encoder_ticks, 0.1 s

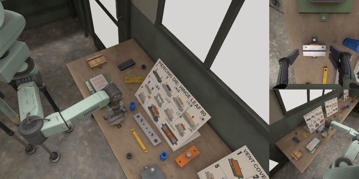R joints 57 102 -86 107 -77 90 -84, 701 -20 874, -1 0 -100, 71 71 -1, 92. Torso joints 618. Base. Camera 906 -502 1892, -12 56 -82, 97 24 3
2696,3208,1065,3267,1168,3074,1088,92,618,0,0,2048

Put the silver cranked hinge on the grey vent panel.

2697,3199,1054,3272,1156,3064,1091,92,618,0,0,2048
